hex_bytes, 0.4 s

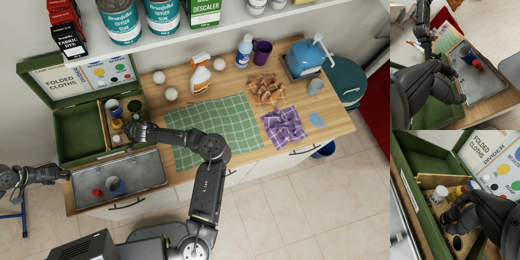R -274 1106 410, -7 100 -2, -73 -4 68, 41, tips 13 12 104, 20 66 105, 6 66 105, -8 34 55, -18 33 50. L -503 1015 194, 0 100 0, -93 0 -37, 42, tips 13 -12 105, 20 -66 105, 5 -66 105, -9 -34 55, -18 -33 50. Base. Camera 2077, 1 93 37, 100 -1 0

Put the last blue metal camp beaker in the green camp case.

81880B6C08387B78027B58008008008008008008008008008008008008008008008008008008008008007C0800800800800800800800800800800800800800800800800800800
